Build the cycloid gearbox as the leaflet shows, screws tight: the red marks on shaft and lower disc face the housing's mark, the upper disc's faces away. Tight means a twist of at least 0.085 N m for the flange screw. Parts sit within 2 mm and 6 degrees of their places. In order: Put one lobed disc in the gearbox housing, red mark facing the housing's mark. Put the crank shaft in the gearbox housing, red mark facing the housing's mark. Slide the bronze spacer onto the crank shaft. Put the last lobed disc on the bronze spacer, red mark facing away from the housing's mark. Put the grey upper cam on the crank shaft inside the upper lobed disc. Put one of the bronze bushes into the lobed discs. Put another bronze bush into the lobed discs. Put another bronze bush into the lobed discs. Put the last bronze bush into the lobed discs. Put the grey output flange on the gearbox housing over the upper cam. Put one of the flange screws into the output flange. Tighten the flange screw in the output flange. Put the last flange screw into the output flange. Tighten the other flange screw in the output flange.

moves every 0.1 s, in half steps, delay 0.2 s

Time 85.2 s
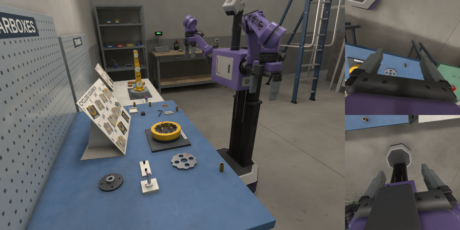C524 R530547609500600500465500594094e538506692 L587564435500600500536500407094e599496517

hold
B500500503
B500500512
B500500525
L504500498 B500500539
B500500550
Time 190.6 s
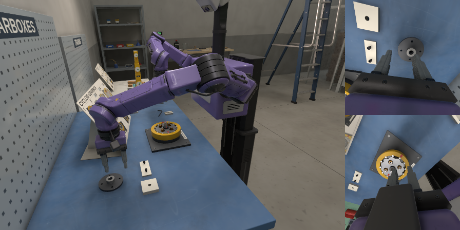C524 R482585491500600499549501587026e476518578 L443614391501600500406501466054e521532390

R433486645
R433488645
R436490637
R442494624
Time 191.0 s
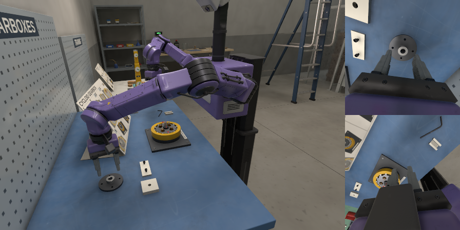C524 R470582516500600499549501587026e486525602 L440615390500600500409500459054e519533391

R453498599
R465500573
R481500541
R490500518
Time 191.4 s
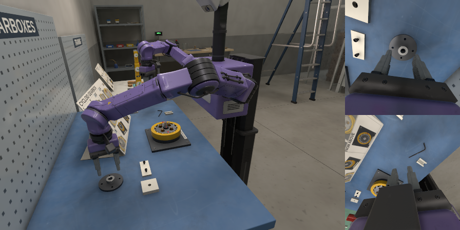C524 R460581537500600499548501587026e495533614 L440615390500600500409500459054e519533391

hold
hold
hold
L498520499
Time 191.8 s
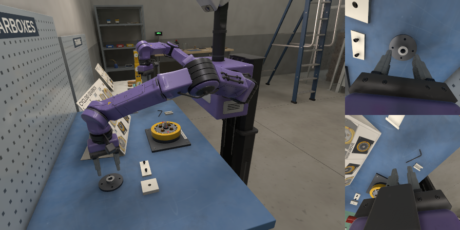C524 R459581540500600500549500587026e496533615 L440615390500600500409500459054e519533391

L500540497498498499500
L500552497
L498546499
L498538499
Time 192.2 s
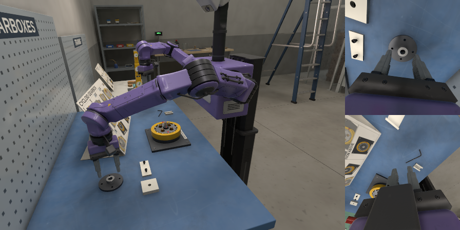C524 R459581540500600500549500587026e496533615 L440619390500600500409500459054e518535391

L500530500
L502520501
hold
hold
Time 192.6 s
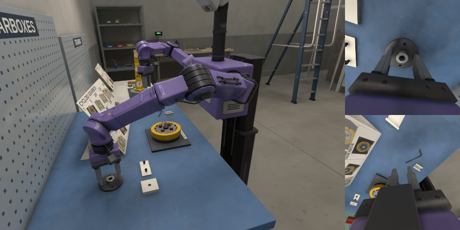C524 R458581540500600500549500587026e496533615 L439626390501600500409500459054e516538392

hold
L500500500500500500460
L500500500500500500460
L501500498500500500464
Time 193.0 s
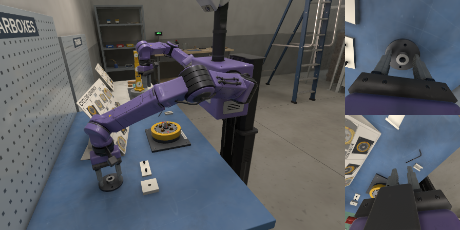C524 R458581540500600500549500587026e496533615 L439626390500600500409500459051e516538392

hold
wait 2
L500474500e508494494
R500500500 L505448507500498500500
L520428538499490502500
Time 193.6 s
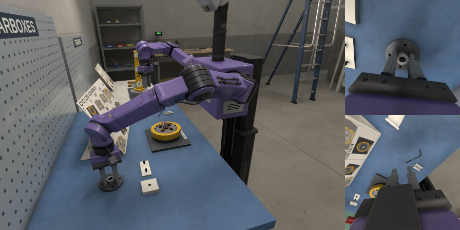C524 R458581540500600500549500587026e496533615 L440626390500600500409500459030e517538391

L546426576500482500500
L564434607500474500500
L574442620501472498500
L576452624501470498500
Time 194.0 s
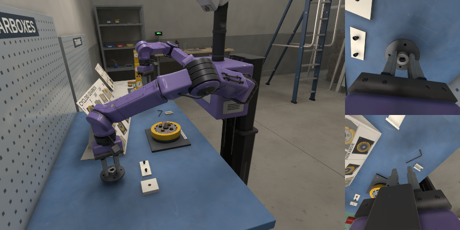C524 R458581540500600500549500587026e496533615 L444615397500600499412499452030e523527391

L577458625501470498500e534430528
L579462627501470498500e531434534
L580464628501472498500e528438542
L580466628500472500500e526438553
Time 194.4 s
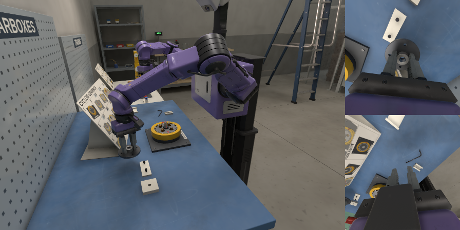C524 R458581540500600500549500587026e496533615 L457607419500600499422499437030e529513396

L579470630500470500500
L581474631501470498500
L580480628501470498500
L576486621501472498500
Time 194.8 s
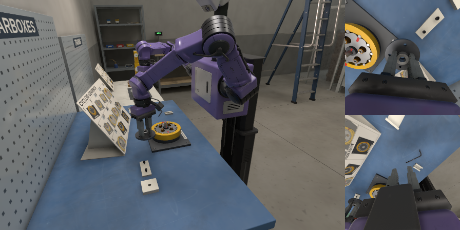C524 R458581540500600500549500587026e496533615 L471602441499600499435499424030e534503406

L569494611500474500500
L556500589503480500500
L541502566503486500500e501486540
L523502535503492500500e497494519
